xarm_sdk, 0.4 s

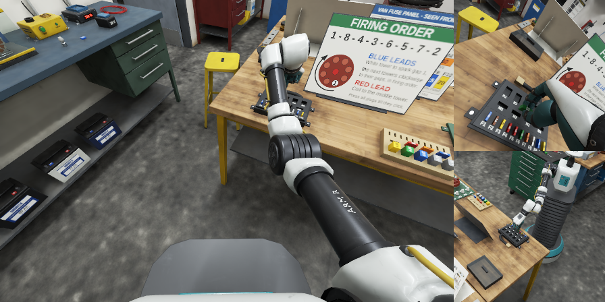R 723 -235 98, 0 0 -100, 89 -45 0, 4, tips 15 37 124, 23 56 125, 7 56 125, -10 43 56, -22 41 51. Base. Camera 103 -3 531, 59 -1 -81, -1 -100 0
arm.set_servo_cartesian([723.4, -235.4, 98.4, -179.8, 0.1, 63.2])
arm.set_gripper_position(40)
arm.move_thumb(15.1, 36.6, 124.2)
arm.move_index(23.2, 56.4, 125.2)
arm.move_middle(6.5, 55.8, 125.2)
arm.move_ring(-10.0, 43.2, 55.8)
arm.move_little(-22.0, 41.5, 50.7)
base.move(0.0, 0.0, 0.0)

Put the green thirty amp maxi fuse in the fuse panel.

arm.set_servo_cartesian([723.3, -236.1, 91.5, -178.7, -0.6, 64.7])
arm.set_gripper_position(0)
arm.move_thumb(16.1, 47.9, 120.7)
arm.move_index(23.0, 51.1, 123.4)
arm.move_middle(6.0, 49.0, 122.1)
arm.move_ring(-10.1, 43.5, 55.7)
arm.move_little(-21.6, 41.5, 50.6)
base.move(0.1, 0.1, 0.0)
